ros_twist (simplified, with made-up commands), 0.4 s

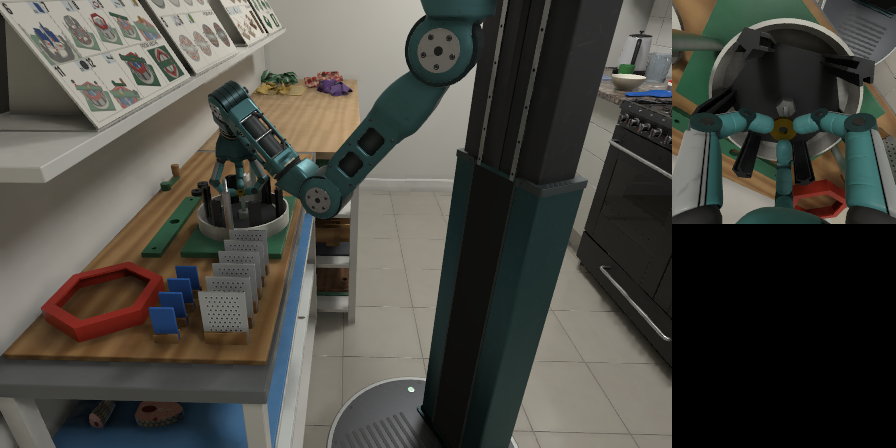R 350 -365 101, 0 0 -100, 22 98 0, 25, tips 0 -22 136, 18 10 136, -18 10 136. Base. Camera 525 600 527, -35 -81 -47, -92 40 0

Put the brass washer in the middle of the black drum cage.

twist: {linear: {x: -0.007, y: 0.005, z: -0.002}, angular: {x: 0.01, y: -0.03, z: -0.02}}
gripper: {position: 0.011}
thumb: {thumb_x: 0.000, thumb_y: 0.000, thumb_z: 0.000}
index: {index_x: 0.000, index_y: 0.000, index_z: 0.000}
middle: {middle_x: -0.003, middle_y: -0.001, middle_z: -0.002}
cmd_vel: {linear: {x: 0.000, y: 0.000}, angular: {z: 0.000}}
